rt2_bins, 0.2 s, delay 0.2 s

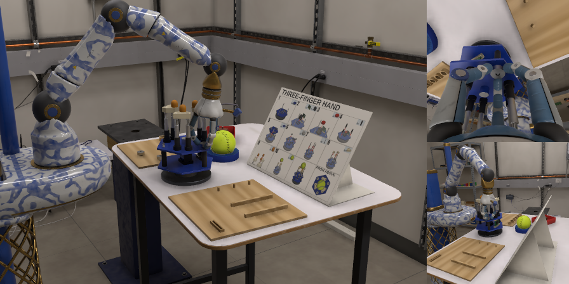R 499 -145 138, -12 8 -99, -89 -45 8, 24, tips 0 -20 147, 17 10 147, -18 11 147. Base. Camera -172 -1566 650, 42 85 -31, 89 -45 -1

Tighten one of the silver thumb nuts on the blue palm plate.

0 128 128 128 128 128 112 243 128 127 128 128 128 128 128 128 128 128 128 128
